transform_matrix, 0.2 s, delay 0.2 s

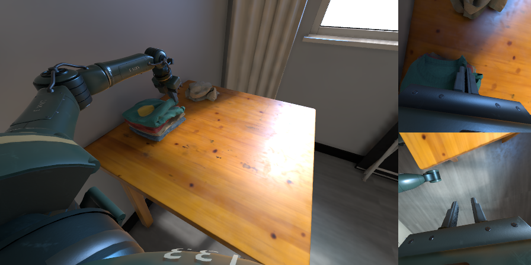R 423 -213 914, 0 1 -100, 100 -1 0, 30. L 586 527 855, 37 3 -93, 10 -99 1, 3. Base. Head 35 40. Camera 99 49 1220, 63 44 -64, 57 -82 0
right matrix: 0.005 1.000 0.002 0.423 1.000 -0.005 0.006 -0.213 0.006 0.002 -1.000 0.914; gripper: 0.030
left matrix: 0.923 0.103 0.371 0.586 0.099 -0.995 0.032 0.527 0.373 0.007 -0.928 0.855; gripper: 0.003
base: 0.000 0.000 0.000
head: 0.610 0.699

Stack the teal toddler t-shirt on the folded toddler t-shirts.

right matrix: 0.005 1.000 0.002 0.423 1.000 -0.005 0.006 -0.212 0.006 0.002 -1.000 0.914
left matrix: 0.919 0.085 0.386 0.586 0.102 -0.994 -0.024 0.517 0.382 0.061 -0.922 0.857; gripper: 0.004
head: 0.609 0.700
